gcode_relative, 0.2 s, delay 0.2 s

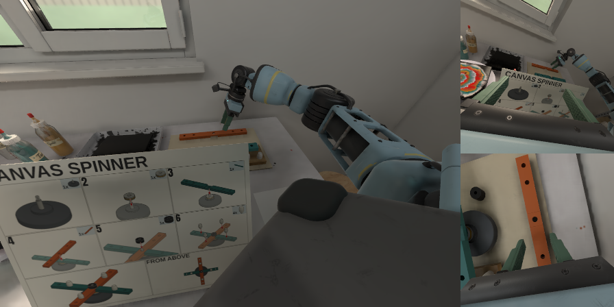R 648 -446 63, 20 31 -93, 83 -56 -1, 49. L 432 126 351, 57 -72 -40, -70 -68 21, 110. Base. Head -43 43. Camera 200 -57 432, 53 -51 -68, -69 -73 0

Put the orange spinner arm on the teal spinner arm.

G4 P0
